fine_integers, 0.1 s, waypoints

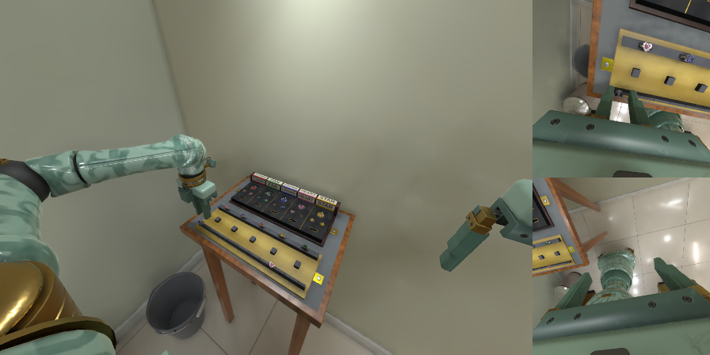R 417 -145 215, 0 0 -100, 0 -100 0, 110. L 407 431 36, 1 0 -100, 0 -100 0, 26. Base. Head 32 34. Camera 172 48 435, 70 45 -55, 54 -84 0
41702,-14498,21463,-31415,-4,28,11000,40688,43051,3612,-31406,69,-112,2619,0,0,0,5655,5853

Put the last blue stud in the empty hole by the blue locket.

41775,-14531,21449,-31423,-2,6,11000,39321,43142,2584,-31451,-63,1,2619,27,-7,-3,5492,5872
